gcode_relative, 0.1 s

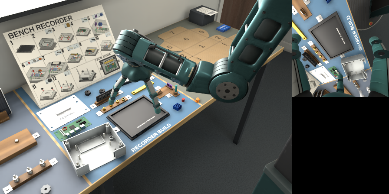R 366 194 931, 0 -1 -100, -74 67 -1, 148, tips 0 -106 140, 77 45 151, -77 45 151. Base. Camera -226 462 1486, 68 -34 -65, -44 -90 1

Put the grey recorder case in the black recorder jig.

G91 G1 X-10.1 Y22.4 Z-6.6 A0.1 B0.1 C5.9 S147.8
